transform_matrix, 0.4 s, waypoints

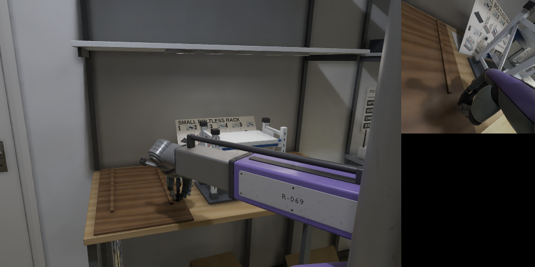R 650 376 64, 0 0 -100, 83 -56 0, 21, tips 15 31 121, 21 67 123, 3 67 123, -13 60 120, -28 62 107. Base. Camera -302 411 544, 96 -12 -25, -12 -99 1
matrix: 0.560 0.828 0.000 0.650 0.828 -0.560 0.003 0.376 0.003 -0.002 -1.000 0.064; gripper: 0.021; thumb: 0.015 0.031 0.121; index: 0.021 0.067 0.123; middle: 0.003 0.067 0.123; ring: -0.013 0.060 0.120; little: -0.028 0.062 0.107
base: 0.000 0.000 0.000

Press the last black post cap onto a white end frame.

matrix: 0.560 0.828 0.000 0.650 0.828 -0.560 0.002 0.377 0.002 -0.002 -1.000 0.068; gripper: 0.007; thumb: 0.016 0.048 0.115; index: 0.021 0.050 0.119; middle: 0.005 0.058 0.120
